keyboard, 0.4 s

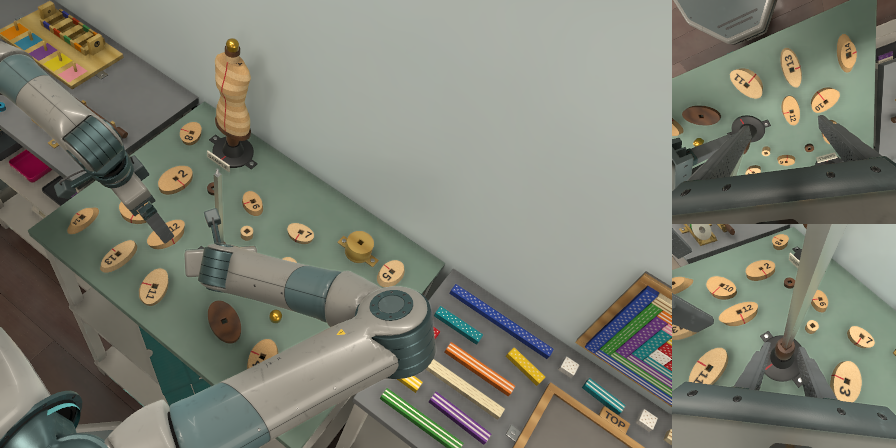R -96 1134 706, -9 80 59, 99 0 15, 47. L -238 1061 743, 20 96 17, -66 0 75, 118. Base. Camera 1199, 10 81 58, 99 -13 0

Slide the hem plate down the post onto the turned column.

R> d24 r21 s44 k5 e9 l1
